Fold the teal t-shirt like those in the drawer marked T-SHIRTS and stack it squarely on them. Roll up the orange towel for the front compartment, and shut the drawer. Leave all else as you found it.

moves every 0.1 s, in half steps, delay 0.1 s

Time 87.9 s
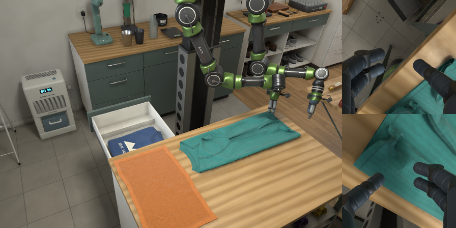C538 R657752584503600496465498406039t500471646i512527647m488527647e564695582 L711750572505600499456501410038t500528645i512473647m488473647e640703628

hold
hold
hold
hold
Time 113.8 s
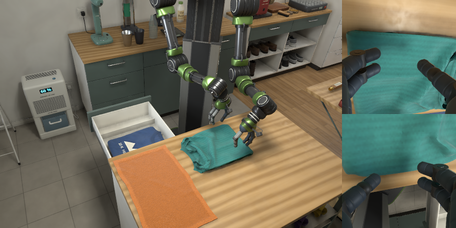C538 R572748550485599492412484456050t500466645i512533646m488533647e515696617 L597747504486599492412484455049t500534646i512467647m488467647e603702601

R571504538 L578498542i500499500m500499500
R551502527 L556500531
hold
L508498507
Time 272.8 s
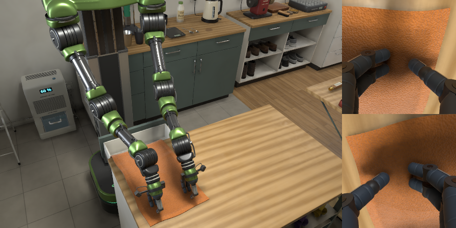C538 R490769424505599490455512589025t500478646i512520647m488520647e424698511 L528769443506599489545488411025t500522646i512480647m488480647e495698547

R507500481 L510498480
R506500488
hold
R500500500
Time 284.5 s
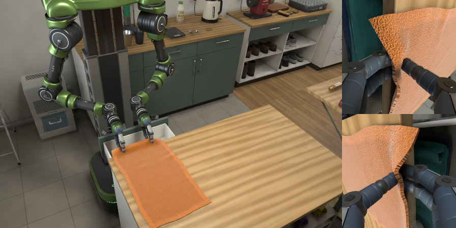C538 R443769510530574440467567567000t500492644i512508645m488508646e339719573 L479769529530574440534433434001t500510645i512492647m488493647e495721648

R514478494536500518500i500495498 L513478493534500517500t500493497i500507497m500506497
R515476492538500517500 L514476491536500518500
R515478492538498517500 L514476491537502519500t500493497
R516478490537498519500 L513478488537502519500
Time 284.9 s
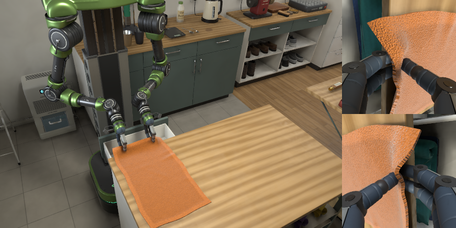C538 R445765510521587456461549578000t500492644i512508645m488509646e345721576 L481766528523587456540450423000t500510644i512492647m488493646e489722648

R516480490537498519500 L513482488537502519500
R515484488537498519500 L514484487537502519500
R516488486539498520500 L513488484539500520500
R515492483539500520500 L514490482539500520500
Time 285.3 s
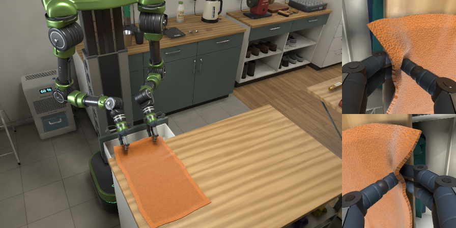C538 R447762508512596476457527586000t500492643i512508646m488509646e357725576 L483763526512596475544473414000t500510644i512492647m488493646e482725639

R517494480539500520500 L514494480540500518500
R516496477539500520500 L516496477540502518500
R517496475541500521500 L518496473541502521500
R518496473541500521500 L516496472541500521500
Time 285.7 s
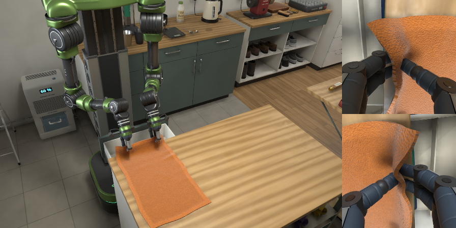C538 R450762505500600498455502589000t500492643i512508646m488509646e373728569 L486762523501600498545498411000t500509644i512492647m488493646e478728624

R516496472541500521500 L516496472541500521500
R515498474539500520500 L515498474539500520500
R513498475539500520500 L515498476539500520500
R511502479539500520500 L511500479537500519500
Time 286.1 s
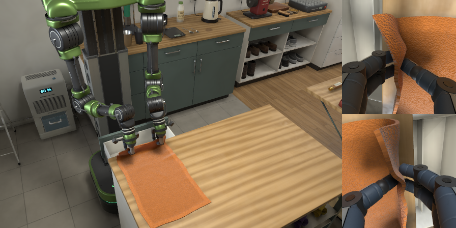C538 R452762501489597522457475587000t500493643i512509646m488509646e388728557 L488762519489597522544524413000t500509644i512492647m488493646e479728605

R510504480538500517500i500495498 L510504480538500517500
R509508482538500517500 L510510480538500517500
R509514482537500519500 L509514482537500519500
R509518482537500519500 L508518484537500519500
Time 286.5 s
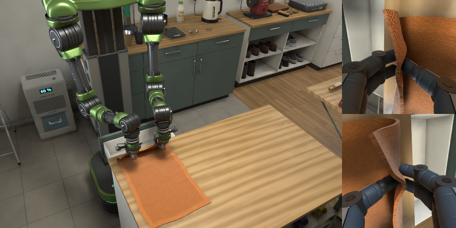C538 R454762498478588543461452578000t500493643i512509646m488509646e398725546 L490762516479588542540548421000t500509644i512493647m488493646e482725589

R508520484536500518500 L508520484537500519500
R507522486536500518500 L507522486537500519500
R505518489530500515500 L505518489530500515500
R503512495 L503512495
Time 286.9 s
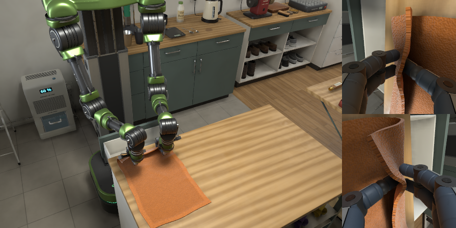C538 R455766495469573561467432565000t500493643i512509646m488509646e407720536 L491766513469573561533568434000t500509644i512493647m488493646e485720576

hold
hold
hold
R499498502 L499498502
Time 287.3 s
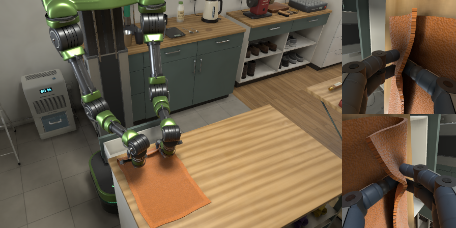C538 R456767495466567567470425559000t500493643i512509646m488509646e410717532 L491767513467567566530574440000t500509644i512493647m488493646e487717571

hold
R500498500498500499500 L500498500498500499500
R500498500486500493500 L499498502486500493500t500496499i500505498m500504498
R499496502473500486500i500495498 L499496502473500486500t500501501i500499499m500499500
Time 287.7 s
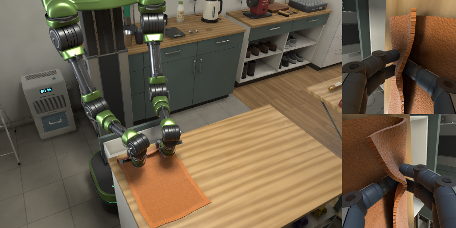C538 R456767495466567566470426560000t500493643i512509646m488509646e410717532 L492767512467567566530574440000t500509644i512493647m488493646e487717571

R498496504463500481500t500501500i500497499m500498499 L498496504463500481500t500504501i500496499m500496500
R498496504457500478500t500496502i500502500m500502500 L499494502457500478500t500506501i500494500m500494500
R499496502457500478500t500493502i500505500m500505500 L499496502457500478500t500506501i500493500m500494500
R498498499457500478500t500491502i500506501m500506501 L500498500457500478500t500505501m500495501
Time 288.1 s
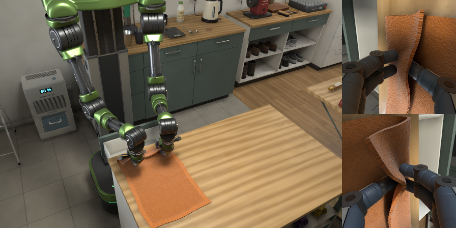C538 R456767494473581553464441572000t500492644i512509646m488509646e404722539 L492767512474581553536559428005t500512645i512490646m488489646e484722580

R500498500457500478500t500493501i500506501m500506501 L500498500457500478500m500496500
R500500500457500478500t500495500i500505500 L499498502459500479500t500504500i500496500m500496500
R499500502464500482500t500496500i500504500m500504500 L501500503464500482500m500496500
R500500500473500486500t500496500i500504500m500504500 L500500500472500485500t500504500i500496501m500496500
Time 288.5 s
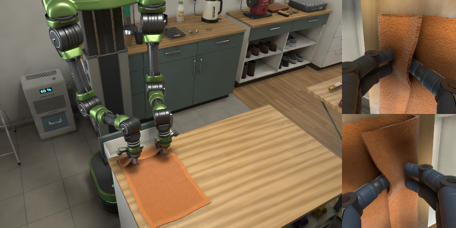C538 R456767493484594531458465584015t500483645i512515647m488515647e396726549 L492767511485594531542534416016t500517646i512484646m488484647e481726593

R501502498479500489500t500496500i500504500m500505499 L501502498478500491500t500504500i500496500m500496500
R502502496480500490500t500496500i500504500m500504500 L503502495480500492500t500504500i500496500m500496500
R502502496482500491500t500496500i500505500m500505500 L502504496482500491500t500504500i500495500m500496500
R501502498482500491500t500496500m500504500 L501502498482500491500t500503500m500496500
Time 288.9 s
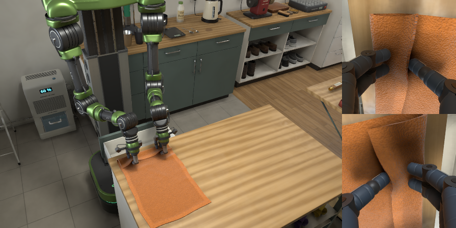C538 R457768493492598517456481588024t500479645i512520646m488520646e390727555 L492768511491598516544519412025t500522646i512480646m488479647e479728601

R500500500482500491500t500496500i500505500m500505500 L500500500482500491500t500504500i500495500m500496500
R497500501480500490500t500497500 L500500500480500490500i500497500
R498498504475500487500 L498498504475500487500m500498500
R497496505470500485500i500501500 L497496505470500485500
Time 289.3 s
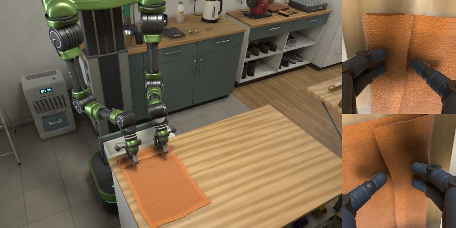C538 R457768492497600507455493589034t500474645i512525646m488525647e386728559 L493768510497600506545507411034t500526646i512475647m488475647e479728606

R495494509466500483500 L495494509466500483500
R495492509466500483500t500502500i500497500m500497500 L495492511466500483500t500499500
R495494511475500487500t500503499 L495494511475500487500t500496499i500503500m500503500
R495498509486500493500t500503500 L495496509486500493500t500496500
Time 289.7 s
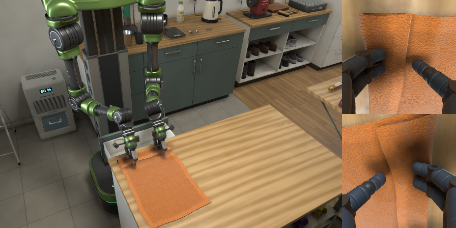C538 R457767492506599489455513589035t500473645i512526646m488526647e378729566 L493767510506599488545487411035t500527646i512474647m488474647e478729618

R496498507493500496500t500502500 L495498509493500496500t500497500i500502500m500502500
R495500509495500497500t500505499i500496499m500496499 L495500509495500497500t500495499i500504499m500504499
R495500509t500501500i500499500m500499500 L495502511t500499500i500501500m500501500
R495500511496500498500t500502500i500498500m500498500 L495500511496500498500t500497499i500503499m500503499
